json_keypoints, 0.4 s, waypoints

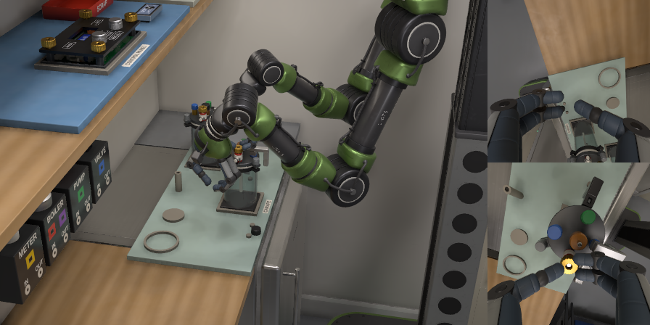R 486 133 207, 0 0 -100, -89 -45 0, 12, tips 0 -14 128, 12 14 131, -12 15 131. L 487 399 246, 1 0 -100, 95 -33 1, 13, tips 0 16 129, 12 -15 131, -12 -15 130. Base. Camera 124 1795 1117, 18 -85 -49, -98 -21 0
{"right": {"points": [485.8, 133.7, 327.2, 500.5, 140.6, 207.2, 471.7, 126.0, 207.1], "thumb": [0.0, -14.5, 127.7], "index": [11.5, 14.4, 131.2], "middle": [-11.5, 15.5, 130.8]}, "left": {"points": [485.9, 399.7, 366.5, 502.3, 393.9, 246.6, 470.8, 404.8, 246.4], "thumb": [0.0, 15.7, 129.3], "index": [11.5, -14.9, 130.5], "middle": [-11.5, -14.6, 130.5]}, "base": [0.0, 0.0, 0.000]}

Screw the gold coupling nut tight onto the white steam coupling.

{"right": {"points": [485.9, 133.5, 325.8, 494.8, 129.1, 205.8, 476.9, 138.1, 205.9], "thumb": [0.0, -6.5, 123.7], "index": [11.5, 6.4, 126.8], "middle": [-11.5, 5.5, 125.9]}, "left": {"points": [486.1, 400.0, 366.4, 502.6, 394.0, 246.5, 470.9, 405.1, 246.3], "thumb": [0.0, 14.5, 128.4], "index": [11.5, -13.7, 130.4], "middle": [-11.5, -14.2, 130.4]}, "base": [-0.1, 0.1, 0.000]}
